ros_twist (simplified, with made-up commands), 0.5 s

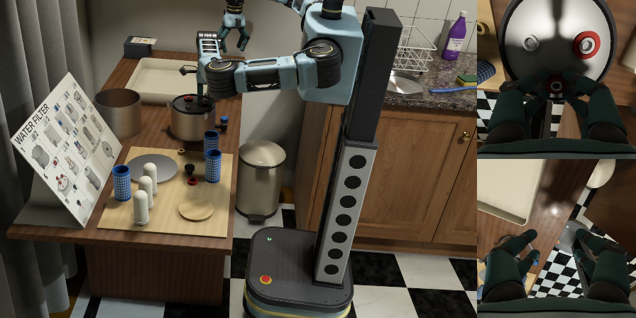R 378 -297 1041, 0 1 -100, -87 -49 -1, 55, tips 18 -36 131, 19 36 131, -19 36 131, -19 -36 131. L 435 -39 924, 0 0 -100, 21 -98 0, 19, tips 19 17 131, 19 -18 131, -19 -18 131, -19 17 131. Base. Camera 193 1479 1681, 6 -84 -54, -99 -12 7

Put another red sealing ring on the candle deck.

right_twist: {linear: {x: 0.000, y: 0.000, z: 0.000}, angular: {x: 0.00, y: 0.00, z: 0.00}}
right_gripper: {position: 0.056}
right_thumb: {thumb_x: 0.000, thumb_y: 0.000, thumb_z: 0.000}
right_index: {index_x: 0.000, index_y: 0.000, index_z: 0.000}
right_middle: {middle_x: 0.000, middle_y: 0.000, middle_z: 0.000}
right_ring: {ring_x: 0.000, ring_y: 0.000, ring_z: 0.000}
left_twist: {linear: {x: 0.000, y: 0.018, z: 0.052}, angular: {x: 0.00, y: 0.00, z: 0.01}}
left_gripper: {position: 0.021}
left_thumb: {thumb_x: -0.002, thumb_y: -0.007, thumb_z: -0.002}
left_index: {index_x: 0.000, index_y: 0.014, index_z: -0.002}
left_middle: {middle_x: 0.000, middle_y: 0.013, middle_z: -0.002}
left_ring: {ring_x: 0.000, ring_y: -0.012, ring_z: -0.002}
cmd_vel: {linear: {x: 0.000, y: 0.000}, angular: {z: 0.000}}
